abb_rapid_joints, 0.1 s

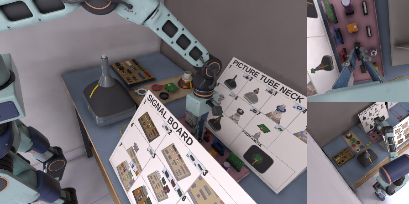R joints 29 67 7 63 -19 47 72, 606 -312 60, 1 -15 -99, -100 -7 0, 14. Torso joints 423. Base. Camera 181 -629 624, 43 64 -64, 86 -51 6
MoveAbsJ [29.0,67.2,7.1,63.2,-18.9,46.9,71.9], vmax, fine, tool0;
g_MoveTo 14.0;
Set_torso [422.8];
Set_base [0.0,0.0,0.0];

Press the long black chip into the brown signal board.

MoveAbsJ [27.7,62.6,9.9,68.4,-20.4,48.0,64.4], vmax, fine, tool0;
g_MoveTo 7.3;
